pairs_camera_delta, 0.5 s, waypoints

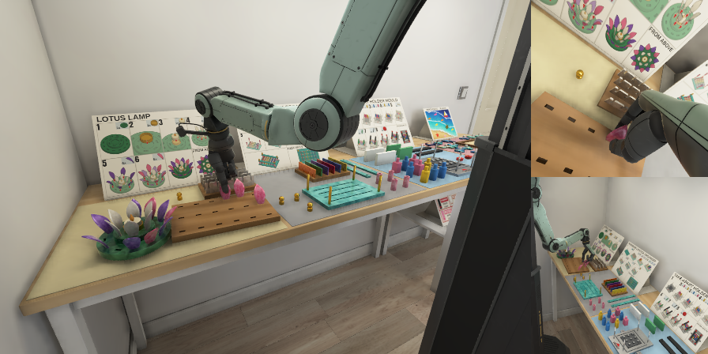R -127 34 779, 25 97 -3, -15 7 99, 4, tips 20 40 149, 21 73 151, 8 53 89, -13 49 80. Base. Camera 357, -2 -93 -36

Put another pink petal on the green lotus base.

position x=+0 y=+2 z=+0 rotation rx=+0.0 ry=+0.0 rz=+0.1 grip=-4 thumb thumb_x=+0 thumb_y=+5 thumb_z=-1 index index_x=+2 index_y=-10 index_z=+0 middle middle_x=+0 middle_y=+0 middle_z=+0 ring ring_x=+0 ring_y=+0 ring_z=+0 | base forward=+0 left=+0 turn_left=+0.0
